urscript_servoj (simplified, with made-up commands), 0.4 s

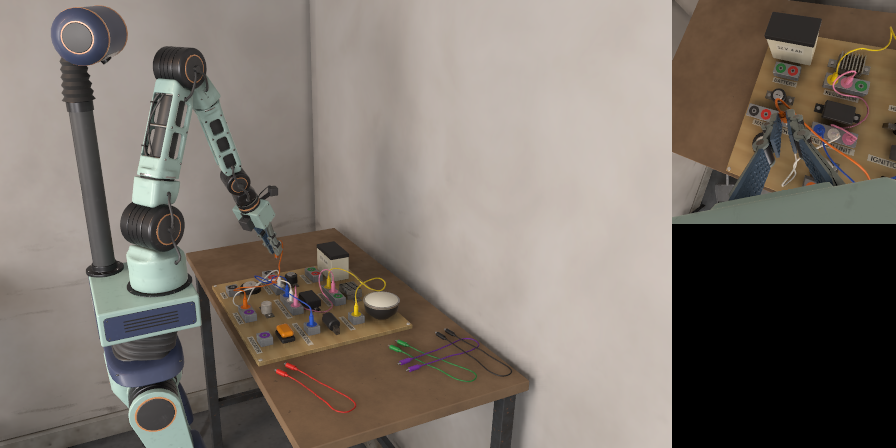R joints -33 16 3 140 35 -7 -30, 395 247 162, 43 24 -87, 50 -86 1, 11. Torso joints 450. Base. Camera -136 -1404 873, 38 86 -35, 91 -41 -1
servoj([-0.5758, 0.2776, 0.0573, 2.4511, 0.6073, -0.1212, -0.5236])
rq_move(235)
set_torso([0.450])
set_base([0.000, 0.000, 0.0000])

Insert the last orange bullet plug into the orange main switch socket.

servoj([-0.6587, 0.6041, 0.2212, 2.4832, 0.6759, -0.7424, -0.2099])
rq_move(254)
set_base([0.000, 0.000, -0.0001])
